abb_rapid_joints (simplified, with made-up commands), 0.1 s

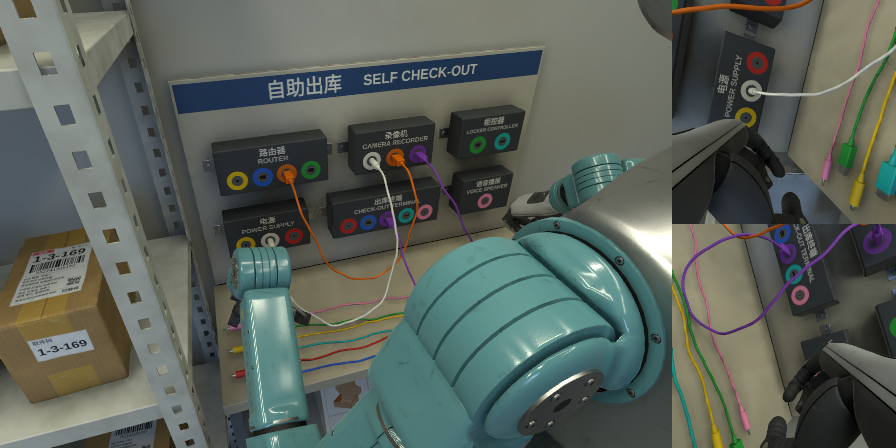R joints 59 51 -71 133 23 -93 48, 444 -218 129, 10 -37 -92, 95 30 -2, 11, tips 18 29 106, 18 65 108, 6 43 74. L joints 14 25 3 117 13 -76 -24, 510 374 100, 21 45 -87, -93 37 -3, 11, tips 18 -29 107, 18 -66 108, 6 -44 74. Torso joints 284. Base. Camera -62 400 625, 78 -30 -54, -38 -93 -2
T_ROB_R: MoveAbsJ [59.2,50.7,-71.2,133.4,22.7,-93.1,47.8], v10, fine, tool0;
T_ROB_R: g_MoveTo 10.6;
T_ROB_R: Set_thumb [17.6,28.6,106.3];
T_ROB_R: Set_index [17.6,65.1,107.7];
T_ROB_R: Set_middle [6.5,43.3,73.8];
T_ROB_L: MoveAbsJ [13.9,24.7,2.7,116.5,13.2,-75.6,-24.2], v10, fine, tool0;
T_ROB_L: g_MoveTo 10.8;
T_ROB_L: Set_thumb [17.8,-28.7,106.6];
T_ROB_L: Set_index [17.6,-65.6,107.7];
T_ROB_L: Set_middle [6.4,-43.6,73.8];
Set_torso [284.4];
Set_base [0.0,0.0,0.0];

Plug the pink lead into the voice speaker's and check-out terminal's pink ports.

T_ROB_R: MoveAbsJ [57.0,49.4,-74.0,124.5,16.6,-92.2,53.2], v400, fine, tool0;
T_ROB_R: g_MoveTo 11.0;
T_ROB_R: Set_thumb [17.6,28.4,106.4];
T_ROB_R: Set_index [17.9,64.9,107.8];
T_ROB_R: Set_middle [6.5,43.6,73.6];
T_ROB_L: MoveAbsJ [19.7,19.3,-0.2,107.9,2.7,-76.3,-17.7], v400, fine, tool0;
T_ROB_L: g_MoveTo 11.2;
T_ROB_L: Set_thumb [17.7,-28.1,106.7];
T_ROB_L: Set_index [17.6,-65.5,107.7];
T_ROB_L: Set_middle [6.4,-43.6,74.0];
Set_base [0.1,0.0,0.0];
